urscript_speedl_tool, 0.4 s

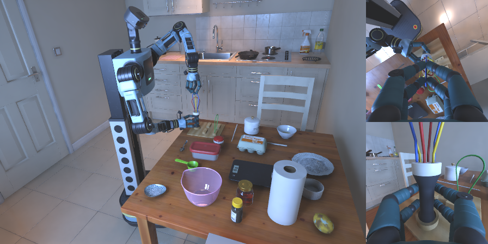R 46 718 1433, 96 0 27, 27 0 -96, 21, tips 19 -19 130, 19 18 130, -19 18 130, -19 -19 130. L 38 518 1449, 0 100 0, 80 0 60, 0, tips 19 5 130, 19 -9 130, -19 -10 131, -19 6 131. Base. Camera 788, -3 45 89, 100 7 0

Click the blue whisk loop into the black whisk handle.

speedl(in_tool([0.000, 0.000, 0.000, 0.00, 0.00, 0.00]), a=5) # right
rq_move(241) # right
set_thumb([0.000, 0.000, 0.000]) # right
set_index([0.000, 0.000, 0.000]) # right
set_middle([0.000, 0.000, 0.000]) # right
set_ring([0.000, 0.000, 0.000]) # right
speedl(in_tool([0.001, -0.001, 0.022, 0.00, 0.00, 0.00]), a=5) # left
rq_move(255) # left
set_thumb([0.000, 0.000, 0.000]) # left
set_index([0.000, 0.000, 0.000]) # left
set_middle([0.000, 0.000, 0.000]) # left
set_ring([0.000, 0.000, 0.000]) # left
set_base([0.000, 0.000, 0.000])
